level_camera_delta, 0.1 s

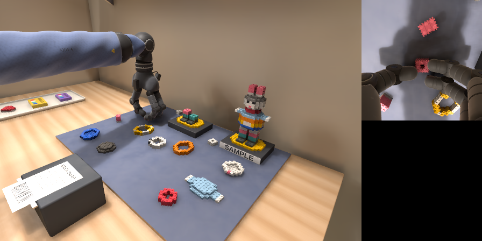R -125 334 730, 0 100 -1, 81 0 -59, 14, tips 0 -19 159, 15 19 161, -15 16 160. Base. Camera 356, 1 43 90, 100 -2 0

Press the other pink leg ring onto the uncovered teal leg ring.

R500501500500500500486t500505496i500494496m500497498 B500500500
